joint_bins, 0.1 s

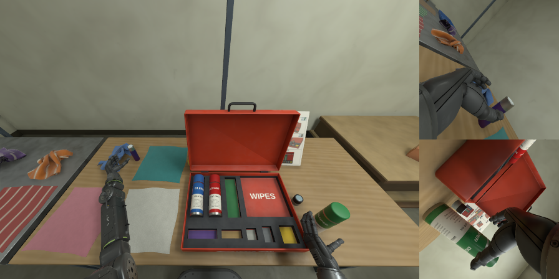R joints -61 14 13 127 -137 -24 68, 271 -375 119, 66 -75 1, 75 66 0, 81, tips 13 -10 103, 17 88 105, 3 89 105, -11 90 102, -24 88 86. L joints 9 4 32 76 -71 10 159, 586 446 98, 97 -26 0, -26 -97 1, 59, tips 12 -4 105, 18 -76 105, 3 -76 105, -11 -76 102, -23 -75 91. Torso joints 774. Base. Head 0 43. Camera 134 0 650, 73 0 -68, 0 -100 0

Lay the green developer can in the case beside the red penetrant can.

129 129 128 126 128 128 128 255 128 128 128 128 127 128 128 127 128 128 128 128 128 127 129 128 128 128 128 128 128 128 188 128 128 128 128 128 128 128 128 128 128 128 128 128 128 128 128 128 128 128 128 128
